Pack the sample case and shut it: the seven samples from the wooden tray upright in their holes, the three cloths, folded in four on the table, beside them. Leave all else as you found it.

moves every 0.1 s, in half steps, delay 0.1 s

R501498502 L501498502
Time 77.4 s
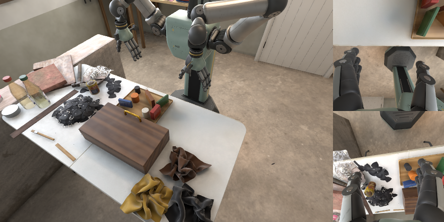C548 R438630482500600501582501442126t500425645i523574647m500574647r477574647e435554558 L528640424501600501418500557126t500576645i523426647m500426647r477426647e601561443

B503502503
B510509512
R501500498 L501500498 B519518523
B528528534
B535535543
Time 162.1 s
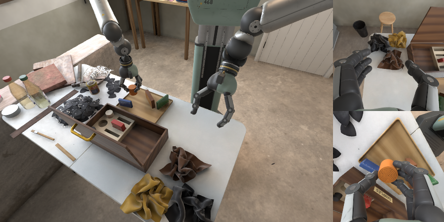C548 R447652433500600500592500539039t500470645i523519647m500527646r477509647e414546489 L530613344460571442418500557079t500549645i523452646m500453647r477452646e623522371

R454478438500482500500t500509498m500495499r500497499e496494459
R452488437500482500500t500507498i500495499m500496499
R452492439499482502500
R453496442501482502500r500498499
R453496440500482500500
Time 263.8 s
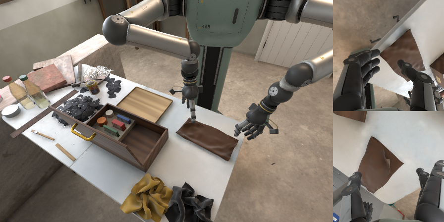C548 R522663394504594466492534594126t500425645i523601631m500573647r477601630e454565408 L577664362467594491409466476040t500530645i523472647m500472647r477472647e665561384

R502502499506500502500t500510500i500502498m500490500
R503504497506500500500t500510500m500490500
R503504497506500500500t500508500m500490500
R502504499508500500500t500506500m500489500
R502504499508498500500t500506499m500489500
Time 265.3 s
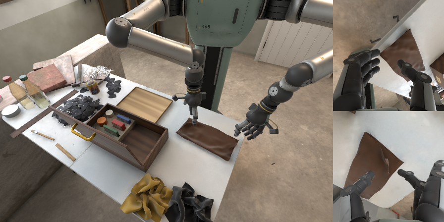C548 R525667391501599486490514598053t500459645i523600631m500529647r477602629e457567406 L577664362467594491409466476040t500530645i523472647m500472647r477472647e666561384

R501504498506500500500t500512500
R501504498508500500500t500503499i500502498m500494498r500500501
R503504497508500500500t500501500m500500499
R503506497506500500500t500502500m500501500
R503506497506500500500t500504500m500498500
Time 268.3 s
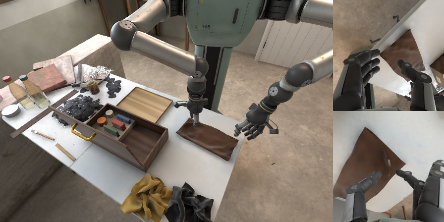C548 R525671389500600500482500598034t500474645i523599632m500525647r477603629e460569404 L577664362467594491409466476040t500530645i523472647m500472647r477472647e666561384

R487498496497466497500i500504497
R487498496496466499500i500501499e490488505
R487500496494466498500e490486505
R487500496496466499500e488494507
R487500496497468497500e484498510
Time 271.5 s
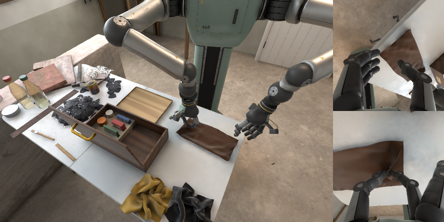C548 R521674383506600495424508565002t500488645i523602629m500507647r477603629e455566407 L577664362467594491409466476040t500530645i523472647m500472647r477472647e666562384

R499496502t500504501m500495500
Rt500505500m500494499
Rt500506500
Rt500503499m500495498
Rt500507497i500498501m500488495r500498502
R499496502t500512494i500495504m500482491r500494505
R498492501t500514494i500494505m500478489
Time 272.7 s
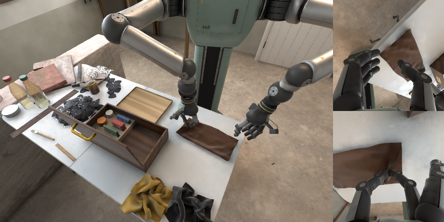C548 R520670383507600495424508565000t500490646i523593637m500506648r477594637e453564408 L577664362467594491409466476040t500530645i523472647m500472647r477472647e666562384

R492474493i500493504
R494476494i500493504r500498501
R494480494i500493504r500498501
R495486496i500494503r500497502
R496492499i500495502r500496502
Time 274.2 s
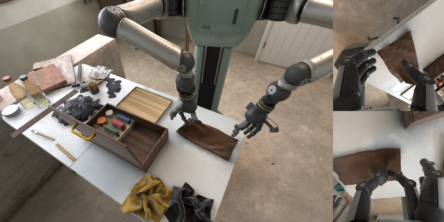C548 R517663380506600495424508565000t500490646i523577645m500506649r477582643e451559410 L575664363465593490416464459061t500540645i523461647m500461647r477461647e665563384

L487496509509466505500t500512500i500489500m500489500r500489500
L484496510509466505500
L485496508508468507500
L487498509510468507500
L487496509510468507500
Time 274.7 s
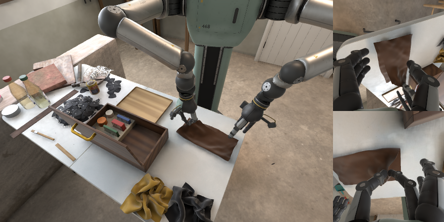C548 R517663380506600495424508565000t500490646i523577645m500506649r477578645e452559410 L571663365464592487435465432088t500554645i523447647m500447647r477447647e664564383

L484496510508468507500
L484498510509468505500
L484500510511468505500
L485500508510468507500
L484500510510468507500e488502490
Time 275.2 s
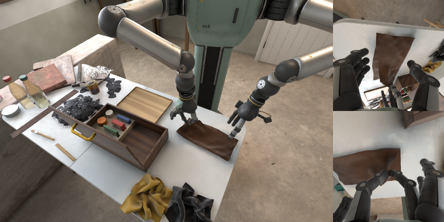C548 R517663380506600495424508565000t500490646i523577645m500506649r477578645e451559410 L567663366463591484461469413090t500554645i523447647m500447647r477447647e662566382

L486500510508468507500
L487502509509466505500
L486504510511466505500
L484502510510468507500
L484502510508468507500
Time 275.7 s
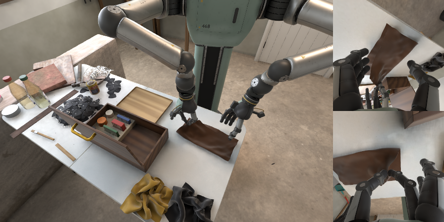C548 R517663380506600495424508565000t500490646i523577645m500506649r477578645e452559410 L563664368463591481493477403090t500554645i523447647m500447647r477447647e659568380

L486502510508468507500
L487502509511468505500
L487504509511468505500
L486504510508468507500
L486504510508468507500e478504489
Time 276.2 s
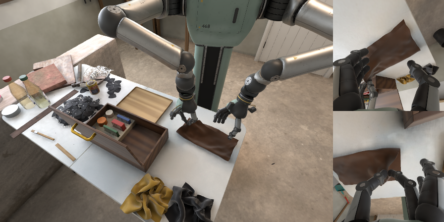C548 R517663380506600495424508565000t500490646i523577645m500506649r477578645e452559410 L559665370464591478524486404090t500554645i523447647m500447647r477447647e655571377

L489502509507474504500e481502488
L492500506505482504500e485504495
hold
L499500502502498501500
hold
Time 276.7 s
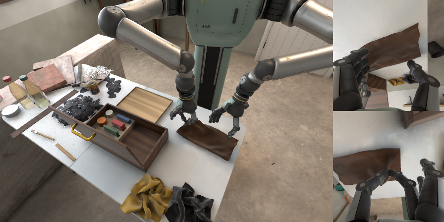C548 R517663380507600495424508565000t500490646i523577645m500506649r477578645e451559410 L557666372465590476543492410090t500554645i523447647m500447647r477447647e651572376

L499498502
L499498504
L496500513499502502500
L493504523498504506500
L491506535499504510500
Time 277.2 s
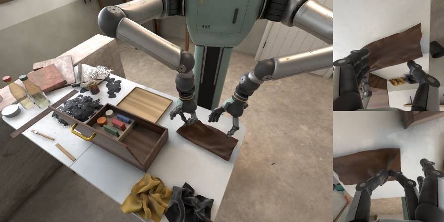C548 R517663380507600495424508565000t500490646i523577645m500506649r477578645e451559410 L556666373464590476543493410090t500554645i523447647m500447647r477447647e651572376

L489508543500506513500
L486508548500508513500
L486510548498508512500
L486510548498508512500
L486510546500506513500
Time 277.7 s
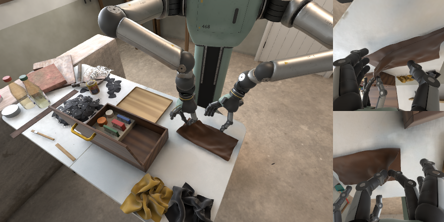C548 R517663380507600495424508565000t500490646i523577645m500506649r477578645e451559410 L552668385453585478538497407090t500554645i523447647m500447647r477447647e655580379

L488508538501506511500
L492504527500504508500
L495500515
hold
hold
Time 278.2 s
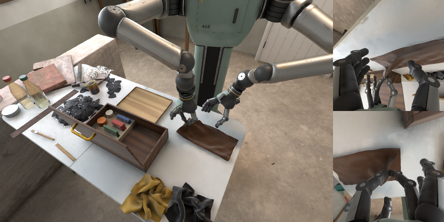C548 R517663380506600495424508565000t500490646i523577645m500506649r477578645e451559410 L550670392446582480535500406090t500554645i523447647m500447647r477447647e658586382

hold
R501502504504500501500
R502504507511504503500
R502506509519508506500
R503508509523508507500
R502510509524510509500
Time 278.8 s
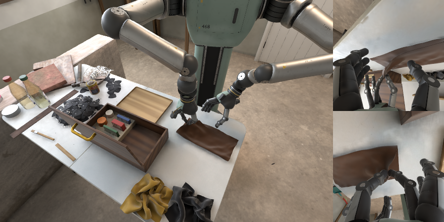C548 R517664382503600505427499568000t500490646i523577645m500506649r477578645e455559408 L550670392446582480535500406090t500554645i523447647m500447647r477447647e659586382

R500510506524510509500
R502510507524510509500
R503510505524508509500e552502474
R501510502522508509500e558492476 Le499496498
R502508499519508508500e548498479
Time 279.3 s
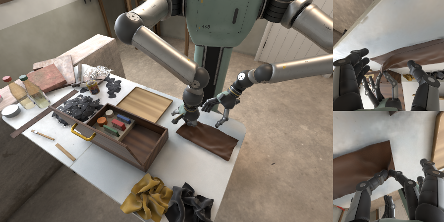C548 R518667383496596527434477571000t500490646i523577645m500507649r477578645e467562401 L550670392446582480535500406090t500554645i523447647m500447647r477447647e658586382

R501510498e529508488
R499512498504502501500e514512494
R499510496e512508495
R500508492
R500508492
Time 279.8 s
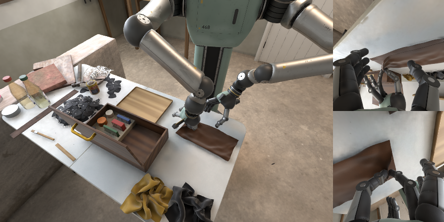C548 R518670382494594534437470572000t500490646i523577645m500507649r477578645e474563398 L550670392446582480535500406090t500554645i523447647m500447647r477447647e658586381

R500508492
R500506492
R500506492
R500506494
hold
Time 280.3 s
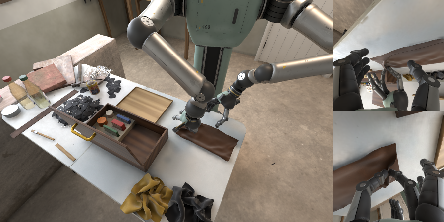C548 R518672379494594534437470572000t500490646i523577645m500507649r477578645e477564398 L550670392446582480535500406090t500554645i523447647m500447647r477447647e658586382

R500500500
hold
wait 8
R500494500
R501488496
R502482492
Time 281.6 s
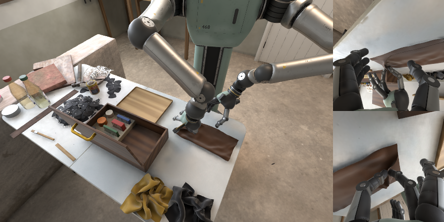C548 R519672379494594534437470572000t500490646i523577645m500507649r477578645e478564397 L550670392446582480535500406090t500554645i523447647m500447647r477447647e658586382

R502480492
R503482490
R503486489
R503490489
R504494487501502502500e533490493
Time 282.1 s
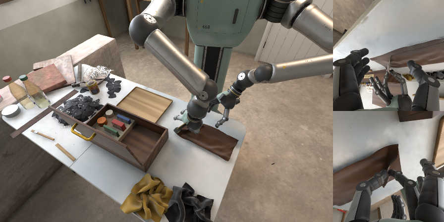C548 R520668375494594534437470572000t500490646i523577645m500507649r477578645e480562397 L550670392446582480535500406090t500554645i523447647m500447647r477447647e658586382

R505498485504504507500e550490488
R505500483505504510500e560502489
R507502483505506512500e560508489
R505498483505506512500
R505496485503504509500
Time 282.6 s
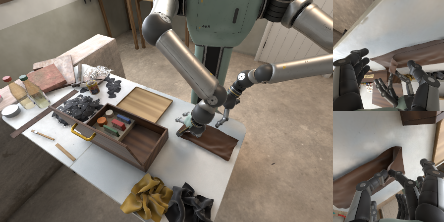C548 R521668371489592538442463573000t500490646i523577645m500507649r477578645e491561395 L550670392446582480535500406090t500554645i523447647m500447647r477447647e658586382

R503500490503504505500
R501500498501502502500
hold
hold
hold
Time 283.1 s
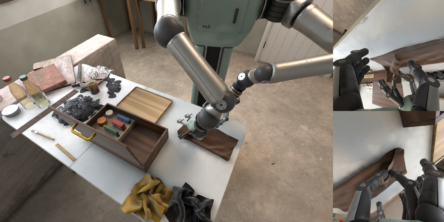C548 R522668368486590540446459573000t500490646i523577645m500507649r477578645e499563394 L550670392446582480535500406090t500554645i523447647m500447647r477447647e658585382

R498494506498498499500
R497488510497498497500
R493484515495496496500
R492482520495494496500
R491484522495494494500
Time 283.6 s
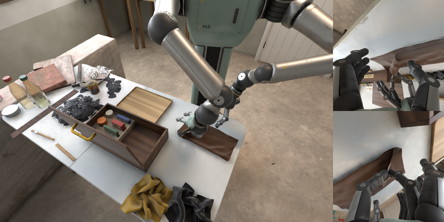C548 R521666370486592537443462573000t500490646i523577645m500507649r477578645e495560395 L550670392446582480535500406090t500554645i523447647m500447647r477447647e658585382

R493486523495494494500
R491490522495494494500
R493494523495494496500
R493496523497498497500
R493498523
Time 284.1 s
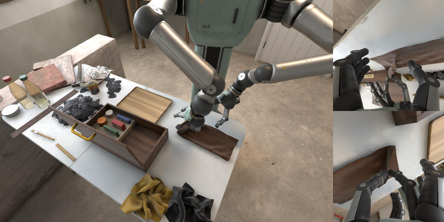C548 R519663376488594533438467571000t500490646i523577645m500507649r477578645e484555396 L550670392446582480535500406090t500554645i523447647m500447647r477447647e658585382

R491502522
R491504522
R494506521
R493504515
R495502509
